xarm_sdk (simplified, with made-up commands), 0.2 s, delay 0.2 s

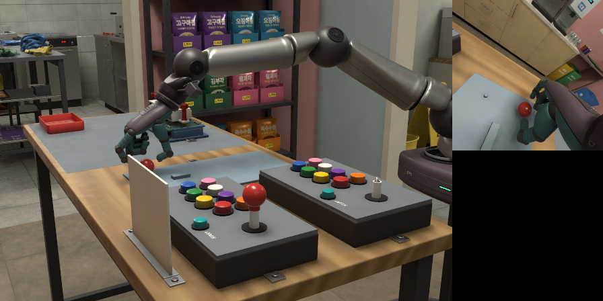R 795 -135 27, 0 0 -100, 100 -2 0, 30, tips 16 16 107, 16 79 107, 6 44 74, -10 40 66, -21 39 60. Camera 1038 922 363, -36 -89 -28, -92 38 -1
arm.set_servo_cartesian([794.9, -135.2, 26.8, 179.8, -0.1, 88.8])
arm.set_gripper_position(270)
arm.move_thumb(15.5, 15.6, 107.0)
arm.move_index(15.8, 78.6, 107.3)
arm.move_middle(6.4, 43.6, 73.9)
arm.move_ring(-9.8, 40.0, 65.8)
arm.move_little(-21.5, 38.9, 59.7)

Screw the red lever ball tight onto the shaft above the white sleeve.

arm.set_servo_cartesian([794.9, -136.4, 13.4, 179.7, -0.2, 88.8])
arm.set_gripper_position(274)
arm.move_thumb(15.5, 15.6, 106.8)
arm.move_index(15.7, 78.2, 107.3)
arm.move_middle(6.5, 43.7, 73.2)
arm.move_ring(-9.8, 39.9, 65.8)
arm.move_little(-21.0, 39.0, 59.0)
